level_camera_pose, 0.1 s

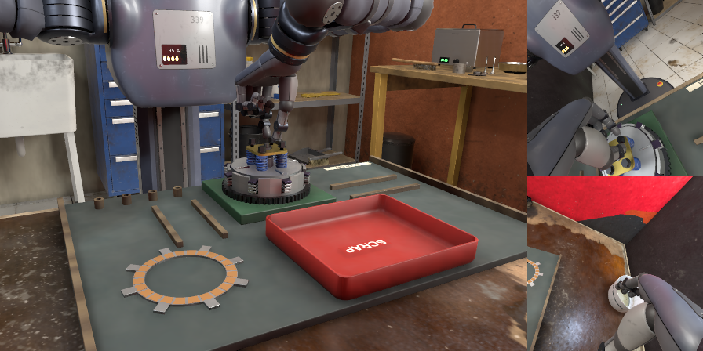R -341 -29 505, 0 100 0, 1 0 -100, 96, tips 15 -12 123, 21 106 124, 4 106 125, -13 107 122, -28 104 102. L 15 155 694, -1 100 0, 56 0 -83, 5, tips 15 -32 124, 16 -61 125, 7 -43 74, -10 -40 66, -21 -39 59. Camera 268, 1 31 95, 100 -2 0
R415493376500600500501500400096t500500500i500500500m500500500r500500500l500500500 L504539423499600500556500417005t500500500i500500500m500500500r500500500l500500500

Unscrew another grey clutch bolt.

L504539424500600499512499401004t500497500i500502500l499500500
